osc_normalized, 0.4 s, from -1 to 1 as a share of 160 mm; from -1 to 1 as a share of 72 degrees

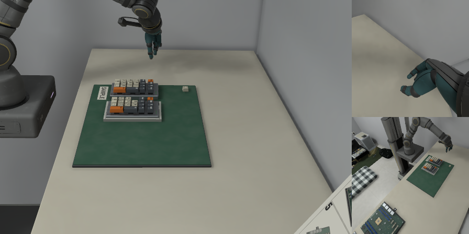R 505 161 77, 0 0 -100, 35 94 0, 13, tips 13 21 104, 13 57 106, 5 37 63. Base. Camera 507 -1230 607, 5 88 -48, 100 -4 3

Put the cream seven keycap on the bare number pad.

[0.184, -0.229, -0.038, 0.000, 0.002, -0.628, 0.66, 0.000, 0.000, 0.000, 0.000, 0.000, 0.000, 0.000, 0.000, 0.000, 0.000, 0.000, 0.000]
